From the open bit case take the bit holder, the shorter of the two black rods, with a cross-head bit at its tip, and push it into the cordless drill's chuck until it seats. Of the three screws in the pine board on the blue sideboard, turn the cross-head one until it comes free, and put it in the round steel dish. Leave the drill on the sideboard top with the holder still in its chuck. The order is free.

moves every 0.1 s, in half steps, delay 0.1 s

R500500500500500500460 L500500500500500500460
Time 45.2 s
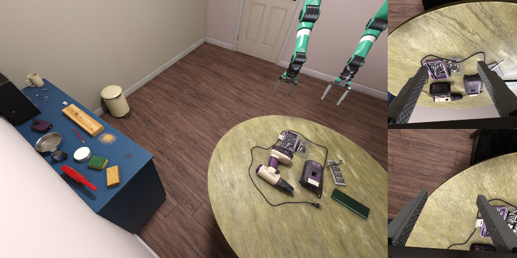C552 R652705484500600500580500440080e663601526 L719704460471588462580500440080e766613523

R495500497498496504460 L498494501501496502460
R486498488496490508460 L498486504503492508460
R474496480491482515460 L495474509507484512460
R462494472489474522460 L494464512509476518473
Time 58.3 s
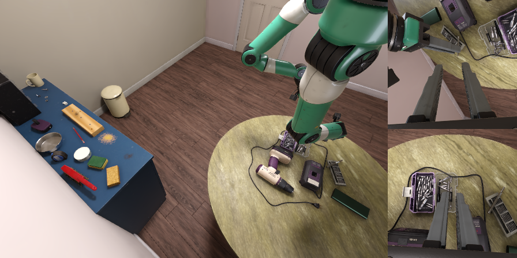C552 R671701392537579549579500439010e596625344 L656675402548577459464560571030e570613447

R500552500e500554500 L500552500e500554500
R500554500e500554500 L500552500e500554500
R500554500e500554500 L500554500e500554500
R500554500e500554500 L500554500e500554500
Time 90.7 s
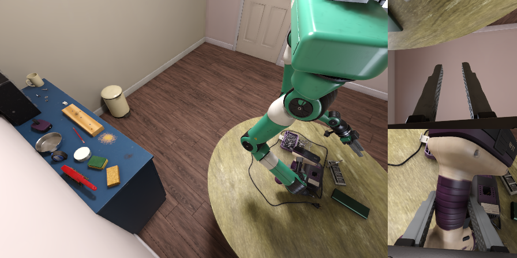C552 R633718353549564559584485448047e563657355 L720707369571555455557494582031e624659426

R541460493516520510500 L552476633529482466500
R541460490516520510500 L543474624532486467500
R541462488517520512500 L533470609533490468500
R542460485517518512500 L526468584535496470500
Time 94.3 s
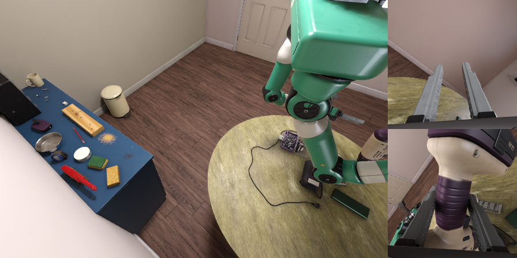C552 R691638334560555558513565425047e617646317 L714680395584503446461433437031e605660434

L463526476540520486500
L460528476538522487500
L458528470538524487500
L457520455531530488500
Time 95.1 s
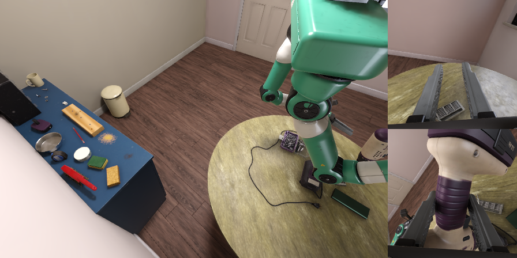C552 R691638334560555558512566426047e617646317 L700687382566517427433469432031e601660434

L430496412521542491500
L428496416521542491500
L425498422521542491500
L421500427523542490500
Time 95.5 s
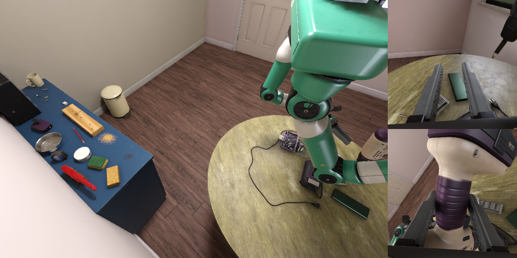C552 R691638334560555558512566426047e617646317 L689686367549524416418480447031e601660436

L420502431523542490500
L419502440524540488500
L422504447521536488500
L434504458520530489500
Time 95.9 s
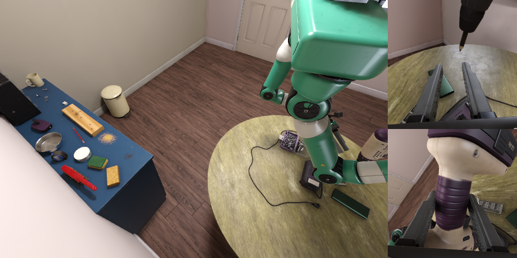C552 R691638334560555558512566426047e617646317 L675686356530533410406492466031e603660437

L448504470514524492500
L471502482509516495500
hold
R499492498 L498500497
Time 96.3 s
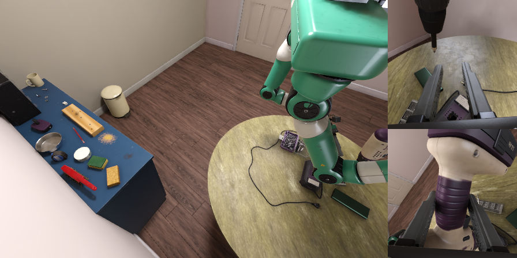C552 R691638334560555558512566426047e617646317 L665687350518540410402499480031e603660438

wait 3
R500494497
hold
L503498498
hold
hold
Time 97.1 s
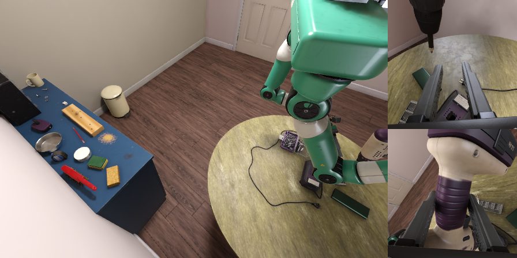C552 R691638334560555558512566426047e617646317 L665687350517541410402499481031e604660438

hold
hold
B497500497
B490500488
B478501475
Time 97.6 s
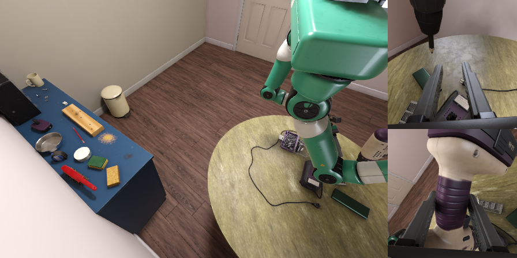C552 R691638334560555558512566426047e617646317 L665687349517541410402500481031e604660438

B465502462
R496494498501500502500 B454504450
R497494500 B445505439
B438506431
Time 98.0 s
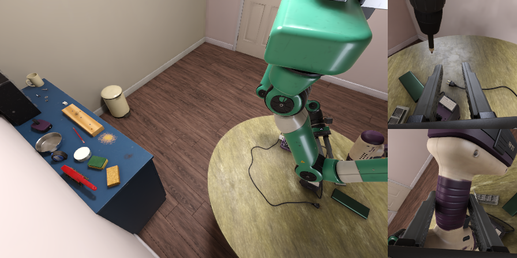C552 R674638329565555552505566425047e599646320 L650687348508541409400499491031e598660442

B433506425
B430507422
B430507421
B431507423
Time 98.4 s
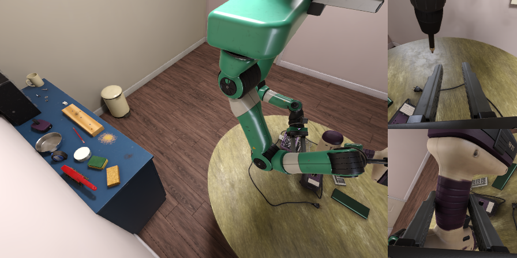C552 R637638326574555538489566426047e562646332 L617687349489541409401499511031e585660452

B435507427
B441506434
B449505443
B459503454
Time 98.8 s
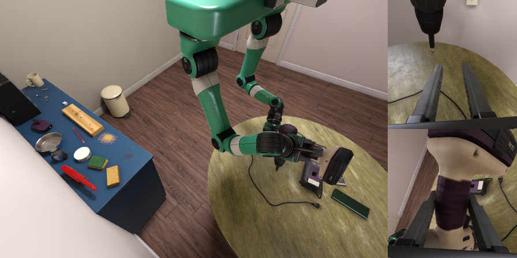C552 R599638331580555522474566430047e527646352 L585687358471541414405499531031e575660465

B470502466
B481501479
B491499490
B493495491
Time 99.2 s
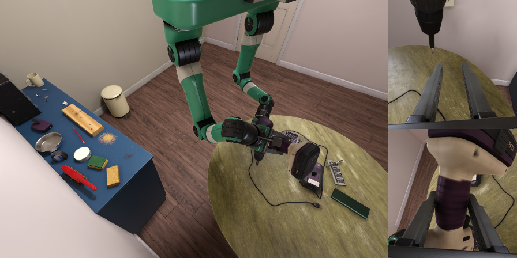C552 R581638337582555513467566433047e512646365 L570687365462541417409499541031e571660472

B487489481
B476482467
B466476454
B457471443
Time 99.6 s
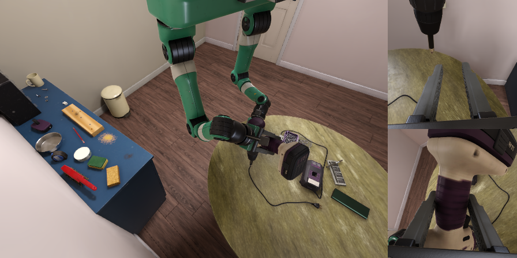C552 R571638336583555509464566434047e502646368 L561687365458541419411500546031e567660472

B450467434
B445464427
B442462423
B441461421
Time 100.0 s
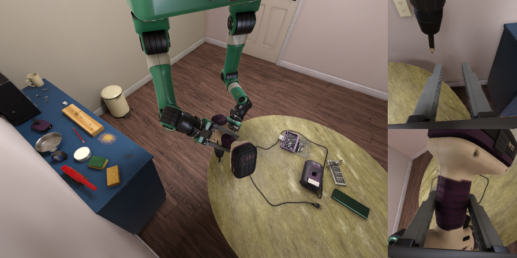C552 R531638340583555494452566442047e470646384 L526687370444541428421499561031e552660474

B441461422
B443463425
B447465430
B453469438
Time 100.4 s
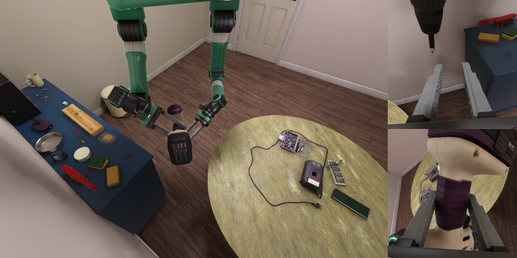C552 R484638354580555476441566454047e434646410 L486687384430541442436499577031e534660480

B461473447
B469479458
B478485470
B488491484
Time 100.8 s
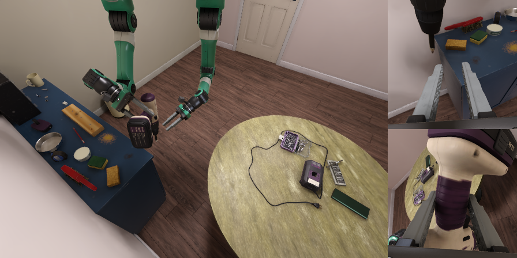C552 R453638371575555464434566464047e413646433 L460687400422541453449499586031e522660488

B496494492
B500490488
B498479476
R493494501 B495466462
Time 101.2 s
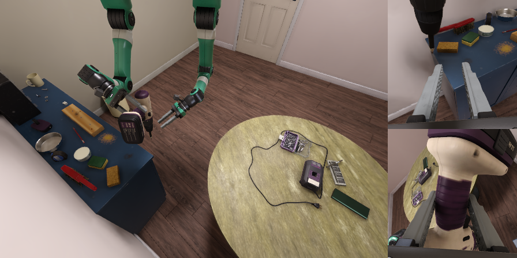C552 R447638374574555461433566466047e407646439 L454687403420541456452500588031e519660489

B492454449
B491446438
B489439430
B488434425
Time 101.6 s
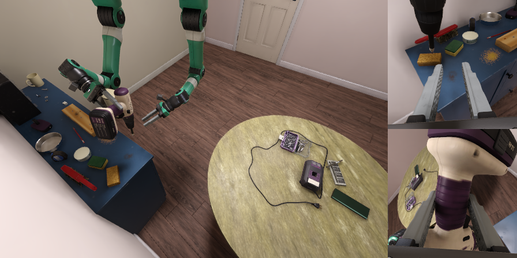C552 R416638381568555452429566475047e386646450 L427687409415541467464499593031e503660485

B487431422
B486430421
B486432422
B488436427
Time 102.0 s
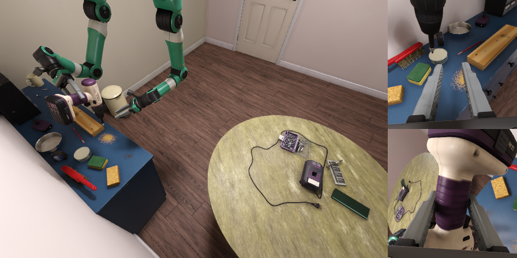C552 R368638401556555438425566491047e354646475 L385687426410541487485500599031e476660484

B490442434
B491449443
B493459453
B495470465
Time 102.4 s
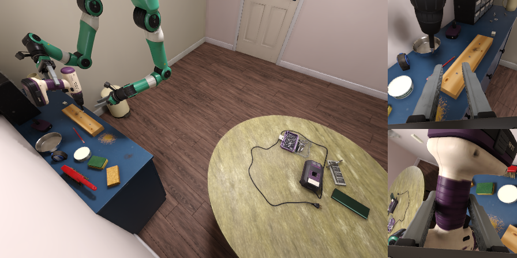C552 R330638428543555429425566506047e331646503 L352687449409541504504499600031e452660488

B497482479
hold
hold
hold
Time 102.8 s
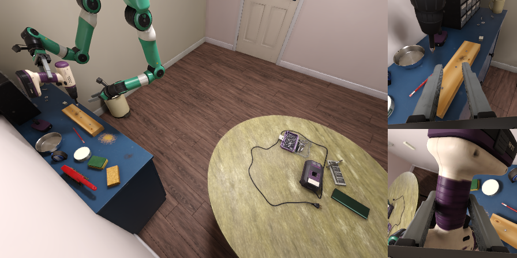C552 R318638439538555426426566511047e324646514 L341687459409541510511499599031e444660491

hold
hold
hold
hold
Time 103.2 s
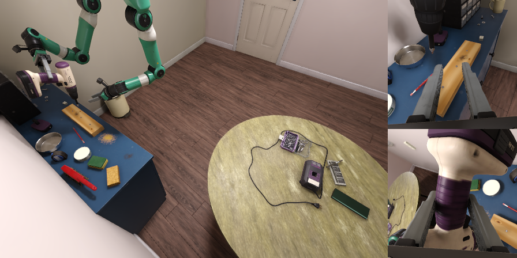C552 R319638438538555426426566511047e325646513 L342687458409541510511499599031e444660490

R498498501 L499504498
R498508501e496512498 L499514498e500516500
R498524501e496528498 L499530498e500532500
R498540501e496544498 L499546498e500548500
R497554500e500554500 L499560498e500554500
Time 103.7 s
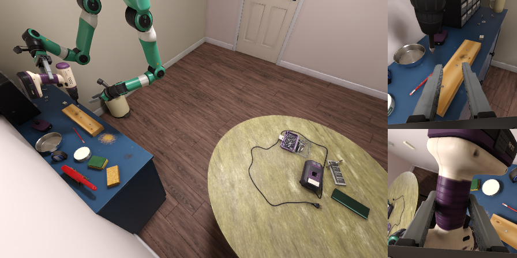C552 R319641438538555426426566511047e325648514 L342689458409541510511499599031e444662490

R497560500e502558503 L499566498e500556500
R498556501e501556502 L499562498e500556500
R498550501e497552500 L499556498e500554500
R498546501e496550498 L499552498e500554500
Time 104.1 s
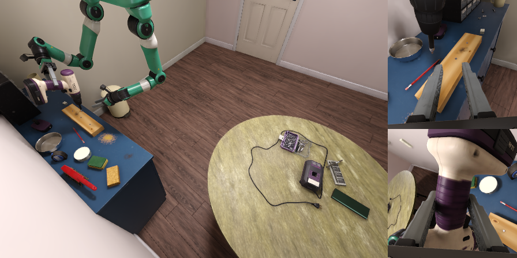C552 R319651438538555426426566511047e325658514 L342700458409541510511499599031e444671490

R497546500e496550498 L499552498e500554500
R498546501e496552498 L500552500e500554500
R498548501e496552498 L499554498e500554500
R498548501e496552498 L499554498e500554500
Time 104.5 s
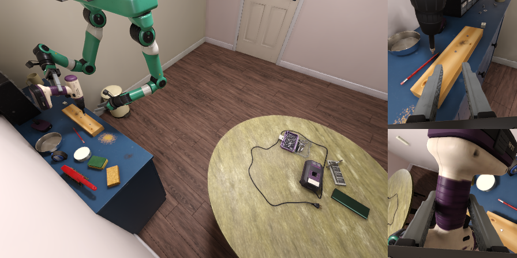C552 R319660438538555426426566511047e325667514 L342709458409541510511499599031e444680490

R497548500e496552498 L497556500e500554500
R497546500e496552498 L499554498e500554500
R497542500e495550497 L499550498e500554500
R498534501e491546492 L499540498e500554500
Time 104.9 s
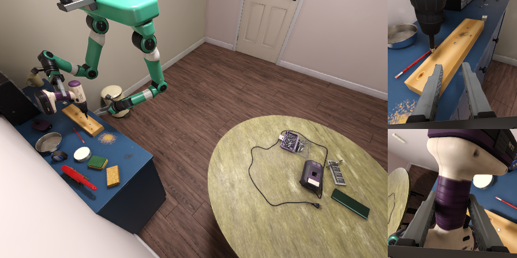C552 R319669438538555426426566511047e325676514 L342718458409541510511499599031e444689490

R498520501e495534494 L499526498e500538500
hold
hold
hold
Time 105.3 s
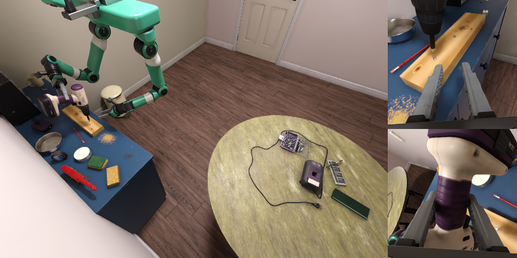C552 R319675439538555426426566511047e325682514 L342723458409541510511500599031e444696490

R497494500
hold
hold
R496500501 L498494494507500499500
R496506501498500501500 L497486487517500496500
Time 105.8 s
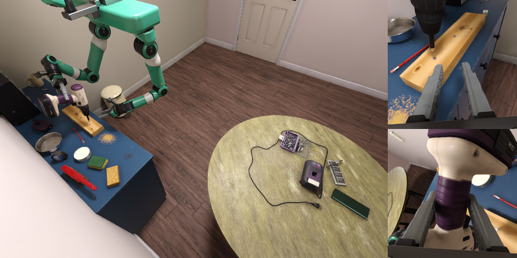C552 R319675438538555426426566511047e325682514 L342723458409541510511499599031e444696490

R493512501 L495478478528500493500
R493512501500500503500 L496472473537502491500
R494508502 L495468468541502490500
L495466465544502491500
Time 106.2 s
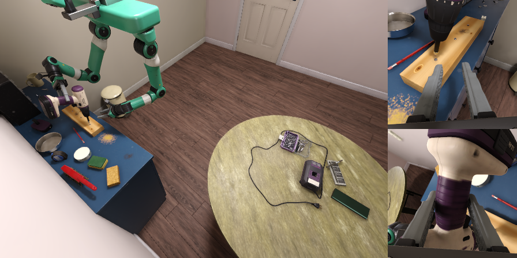C552 R318677439538555426425565510047e325683515 L342720455411542517511483598031e440696487

L495464465544502491500
L494464467544502491500
L493464469545502489500
L492464471545502489500
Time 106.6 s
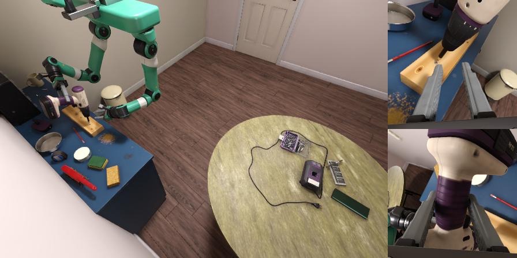C552 R318678439537556426425565511047e326683515 L341714450413540529510458590031e433696479

L489462473545500489500
L484462474544500491500
L481462479544502491500
L479462481544502491500
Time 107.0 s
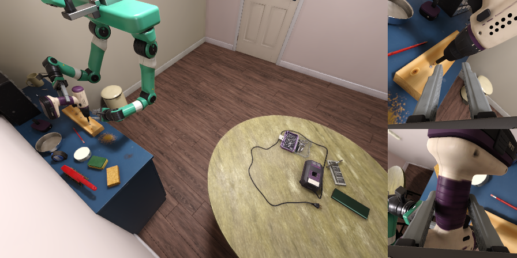C552 R318678439537556426425565511047e326683515 L339708445416536539508436576031e427694469

L478462482544502491500
L478462482544502491500
L478462482544502491500
L478464482541502490500
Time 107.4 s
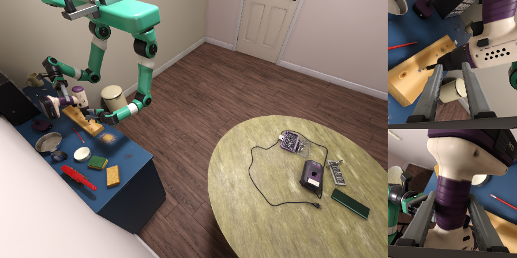C552 R318678439537556426425565511047e326683515 L336702442418529549505418557031e421691461

L480470485535502493500
L486476488526500494500
L492486493516500498500
hold
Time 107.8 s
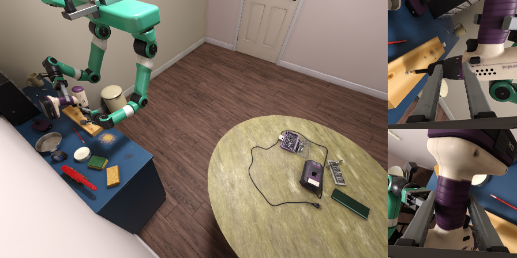C552 R318678439537556426425565511047e326683515 L333697440420522555502408540031e417687454

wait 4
R499492498
hold
hold
hold
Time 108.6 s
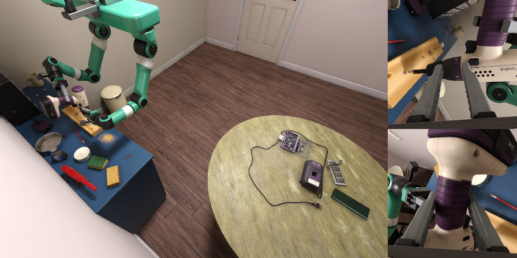C552 R318678438537556426425565511047e326683515 L333696440420522555501408538031e417687454

hold
R497498500
R497502500
R497504500
hold
R496498501
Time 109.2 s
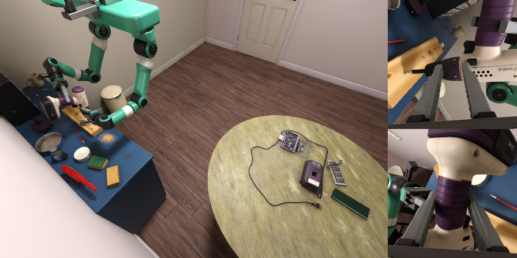C552 R318679438537556426424565510047e326684515 L333696440420522555501408538031e417687454

hold
R497498500
hold
R500498500
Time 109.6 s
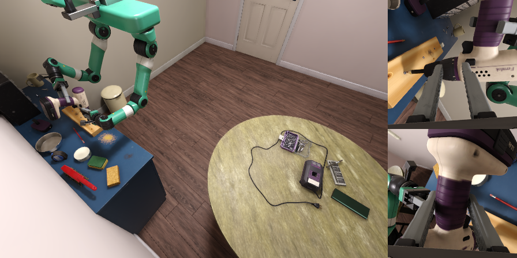C552 R318680438537556426425565511047e326684515 L333696440420522555501408538031e417687454

R498496501
hold
hold
hold
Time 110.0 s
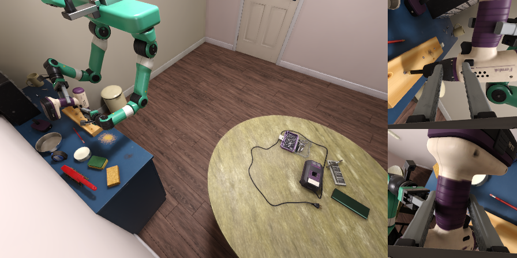C552 R318680438537556426425565511047e327684516 L333696440420522555501408538031e417687454

L496490501502502503540
L494480502506504508540
L492472503510504513540
L492470503511504514535
L492470503511506514500
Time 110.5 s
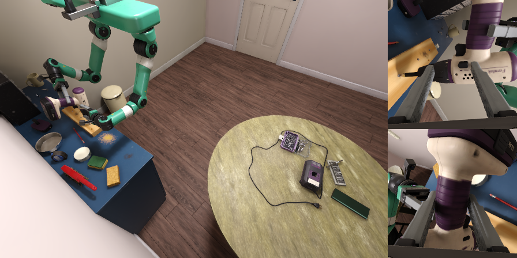C552 R318680438537556426425565511047e327684516 L332693440420516557506406535066e416686453

L491468505511506514500
L491468505510506515500
L491470505511506514500
L487476510509504511500
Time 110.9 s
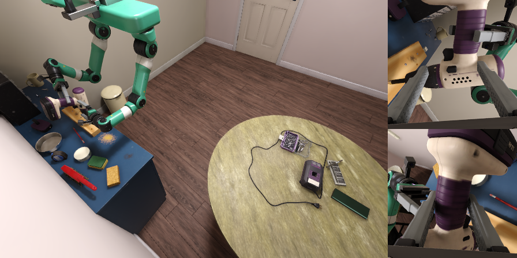C552 R318680438537556426425565511047e327684516 L331688441421506561515405529080e415685452

L480480513506504508500
L471488521
L466494525
L463498527
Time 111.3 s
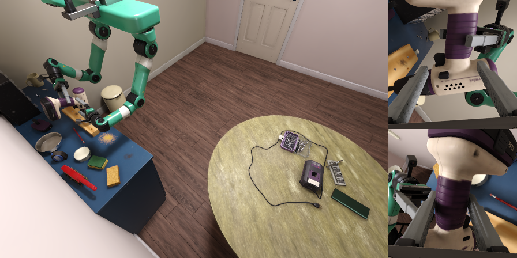C552 R318680438537556426425565511047e327684516 L328685444422500563520405525080e413684451

L467500526
L475500517
hold
hold
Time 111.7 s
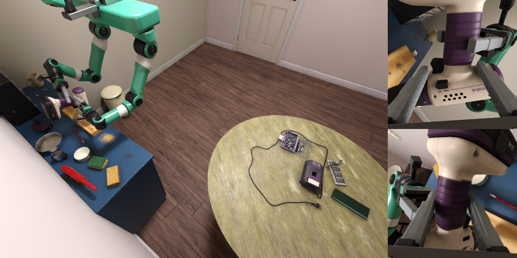C552 R318680439538556426425565510047e327684516 L323685448422500563520405525080e411684453

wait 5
L502500499
hold
hold
hold
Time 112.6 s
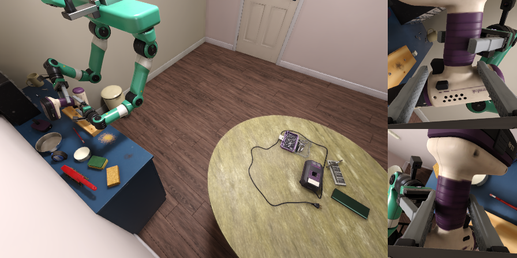C552 R318680438537556426424565510047e327684516 L323685448422500562520405525080e411684453

hold
L495498504
L491496507
L481496515
R497494500499500498500 L475498520497500500500
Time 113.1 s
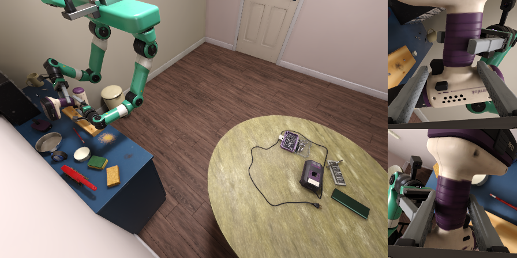C552 R318680439538556426424565510047e327684516 L322685448422500562520405525080e411684453

L469500525495500497500
L467502526493500495500
L472502522
L478504517496500495500
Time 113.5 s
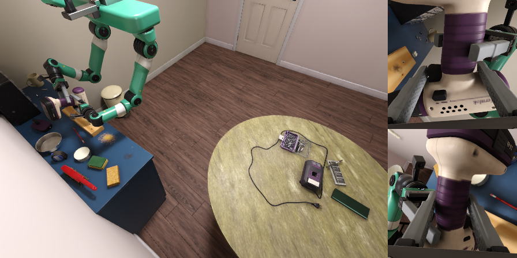C552 R318680439538555426425565510047e327684516 L318685452422503562518405526080e409684455

L486506511
L492508506
L495510504
R499494498 L498512501
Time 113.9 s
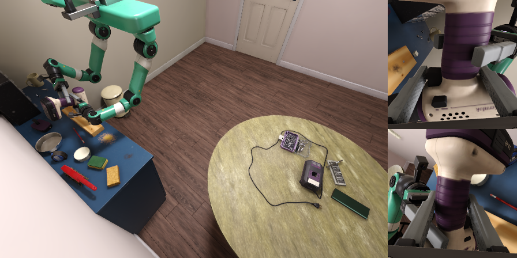C552 R318680439538555426425565510047e327684516 L316686454422504562516405527080e408684455

L498512501
L498510501
hold
hold
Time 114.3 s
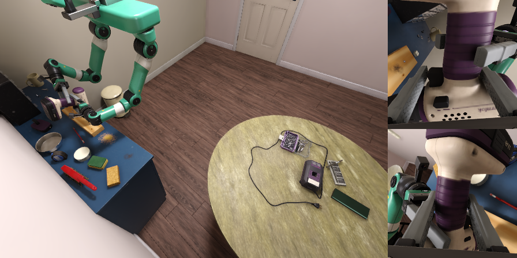C552 R318681439538555426425565510047e327684516 L315687454422504562517405527080e407684455

L498512501
L498514501
L498518501
L500520500
hold
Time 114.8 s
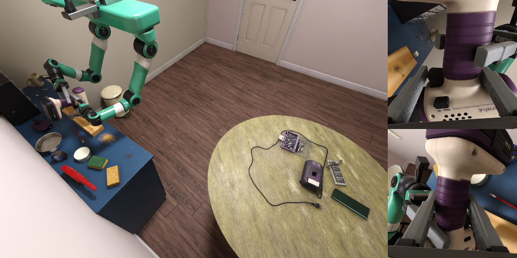C552 R318681439538556426425565510047e327684516 L315687454422503562517405527080e407684455

L501520502498500497500
hold
hold
hold
L500522503
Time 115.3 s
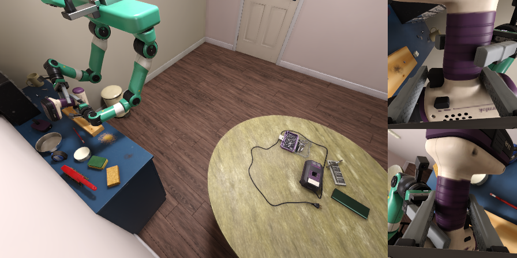C552 R318681439538556426425565510047e327684516 L315687453422504562517405527080e407684455

hold
L500524503
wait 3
R499496498498500501525
R499498498
R500502500
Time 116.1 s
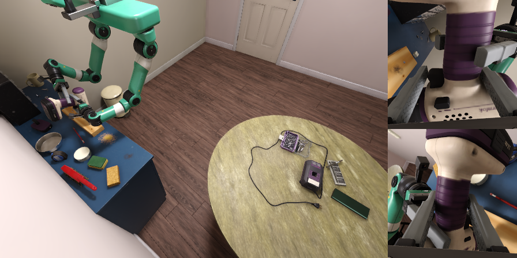C552 R318681438538555426425565510050e327684516 L315687453422503562518405527080e407684455

R502510503
hold
hold
hold
